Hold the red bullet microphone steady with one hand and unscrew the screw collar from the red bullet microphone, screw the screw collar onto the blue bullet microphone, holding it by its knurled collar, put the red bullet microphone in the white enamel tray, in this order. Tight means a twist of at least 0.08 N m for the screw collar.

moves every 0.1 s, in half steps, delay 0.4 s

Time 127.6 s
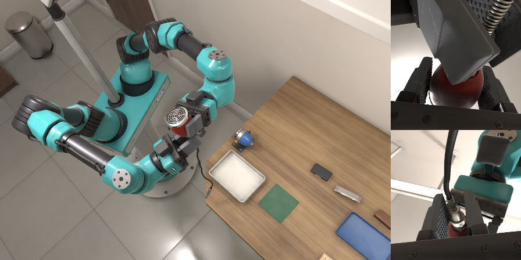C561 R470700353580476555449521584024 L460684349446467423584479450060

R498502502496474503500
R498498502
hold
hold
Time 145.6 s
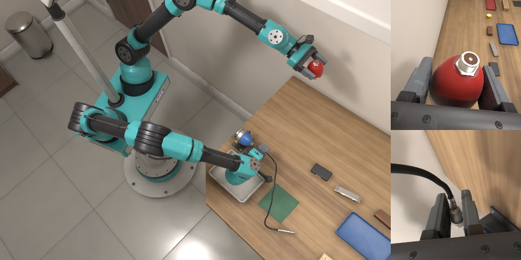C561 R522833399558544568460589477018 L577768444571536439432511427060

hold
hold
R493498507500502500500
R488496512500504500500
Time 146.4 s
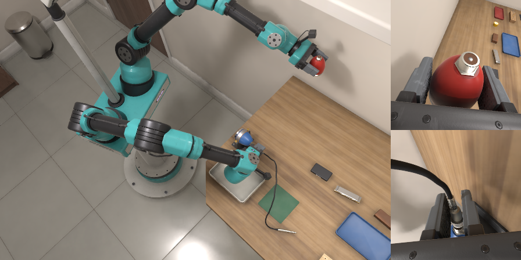C561 R518836402552551568462586465018 L579770449574536444439500420060

hold
R496500503
R493500507
R493500507
R500500500
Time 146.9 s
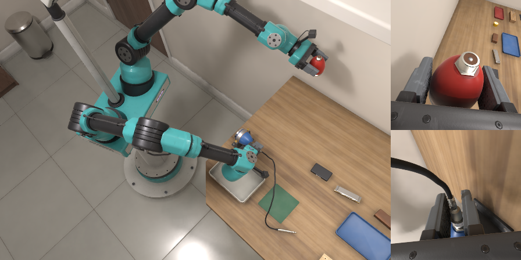C561 R517836403553551568462586465018 L579770449574536444439500420060

hold
hold
hold
hold
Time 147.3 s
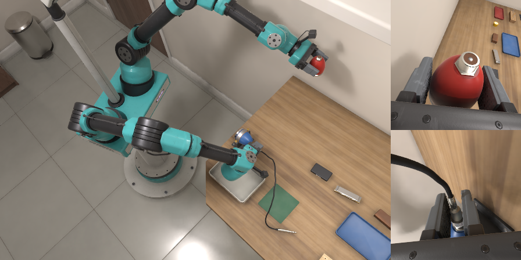C561 R517836403554551567462586465018 L579770448574536444439500420060

hold
R498500500493500507500
R498502500484500516500
R496504499477498526500
R494506499470500533500
R493506497463500538500
R492506497460500542500
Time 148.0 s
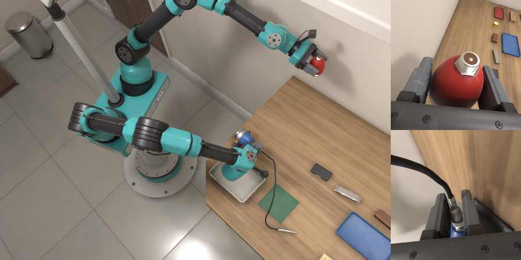C561 R517836403552554566460584463018 L579770449574536444439500420060

R492506497458500547500
R491504495455502549500
R491504493451502550500
R491502493449502550500
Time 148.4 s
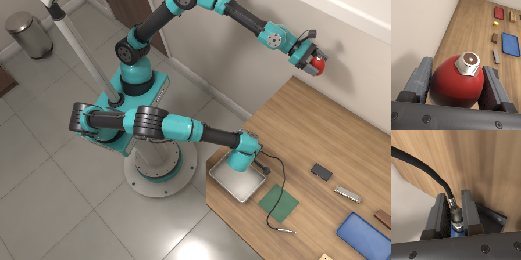C561 R516837403537577552444563447018 L579770449574536444439500420060

R489500492451502552500
R489498492453502549500
R491498493454500547500
R491496493456500545500
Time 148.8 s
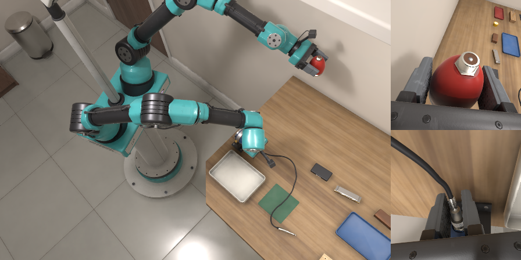C561 R515837402510596527430526434018 L579770449574536444439500420060

R491496493461500540500
R491496493465500535500
R491496495472500526500
R493496495479500519500
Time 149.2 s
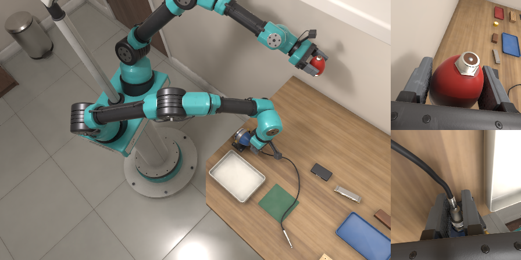C561 R514837400469594488431469435018 L579770449574536444439500420060

R493498497490500512500
hold
hold
hold
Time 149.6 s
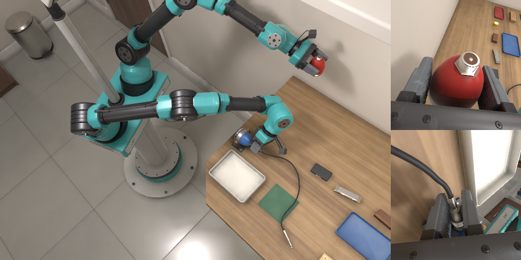C561 R513837400448579468442439446018 L579770449574536444439500420060

R495498497
hold
R497498494
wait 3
R499498494
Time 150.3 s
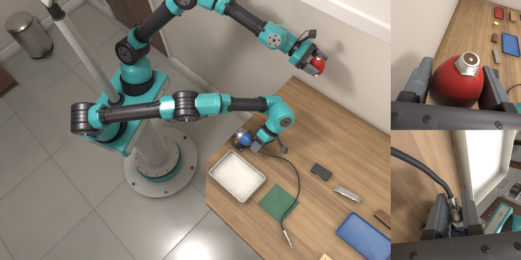C561 R513837400443573463446432450018 L579770449574536444439500420060

hold
hold
R500500500500500500500
hold
hold
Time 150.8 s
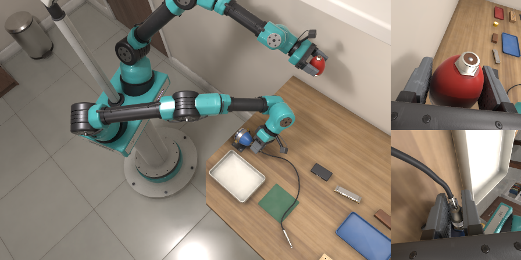C561 R513837400443573463446432450018 L579769449574536444439500420060

hold
R500500498500500500511 L500498500
hold
R500500500
L500500500
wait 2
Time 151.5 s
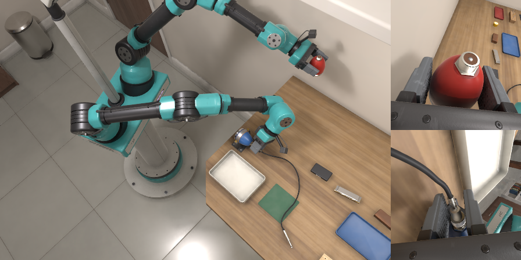C561 R513837399443573463446432450028 L579769448574536444439500420060

hold
R502500500504494487500
R504498499512488470500
R504496501530492453500 L498498500
R505502505548498442500
R505502505559500437500
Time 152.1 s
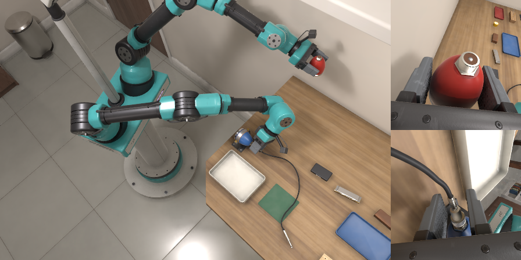C561 R513837399443573463446432450029 L579770449574536444439500420060

R507500507561500436500
R507496507558500441500
R507496505551500448500
R505498505546500453500
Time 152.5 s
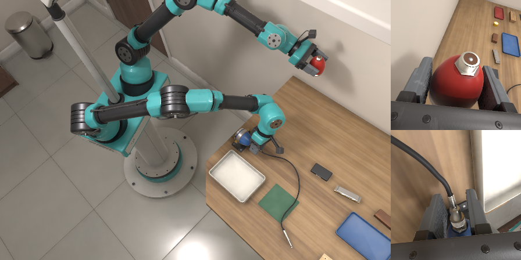C561 R514837400471593478432464436029 L579769448574536444439500420060

R505498503542500457500
R505496503539500460500
R505496503535500463500
R505496503535500465500
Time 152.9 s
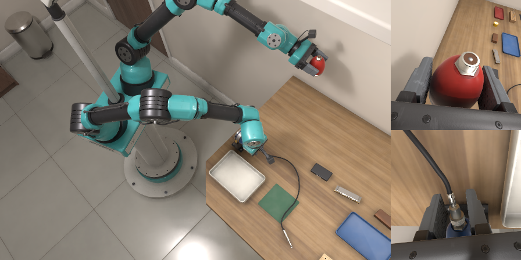C561 R515837402514597518429522433029 L579769449574536444439500420060

R505496503537498464500
R504494501537498462500
R506494501533500465500
R506494499524500472500
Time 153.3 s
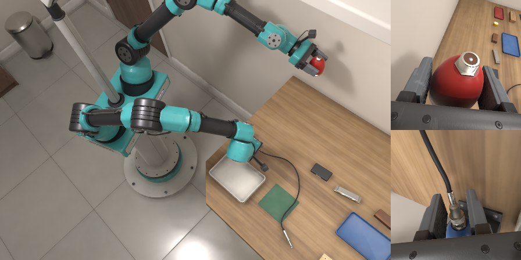C561 R515836402541580543442560445029 L579769449574536444439500420060

R504496499516500484500
hold
R500500500504498497500
hold
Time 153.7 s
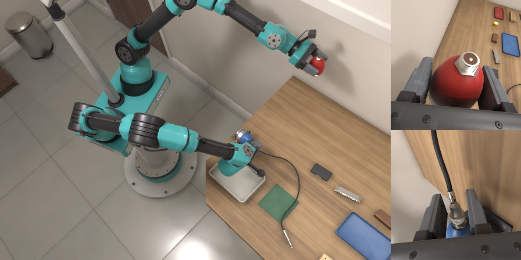C561 R516835403557558559458582461029 L579769449574536444439500420060

hold
hold
hold
R500502502
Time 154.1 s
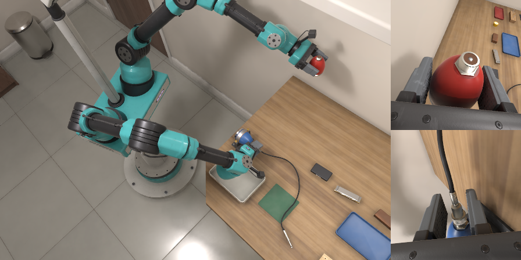C561 R516835403562546564467589469029 L579770449574536444439500420060

hold
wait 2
R500500500500500500471
hold
hold
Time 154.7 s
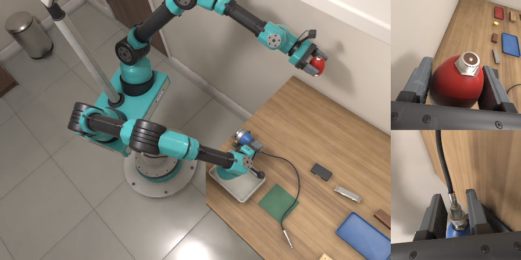C561 R516835403562545564467589469029 L579770449574536444439500420060

hold
hold
hold
R500500500495500505500
R498504500483500519500
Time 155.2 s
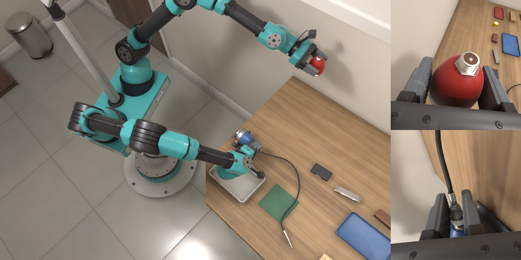C561 R516835403562545564467589469019 L579770449574536444439500420060

R498506498470500531500
R498506498467500535500
R496506499467500535500
R495506497465502535500 L500498500
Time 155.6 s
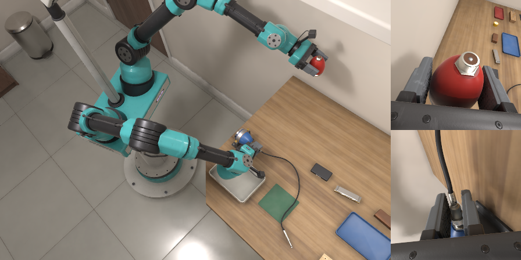C561 R516835403561547563466588468018 L579770449574536444439500420060

R495506497465502537500
R495506497465500537500
R495504497463500538500 L500500500
R495504495456502545500
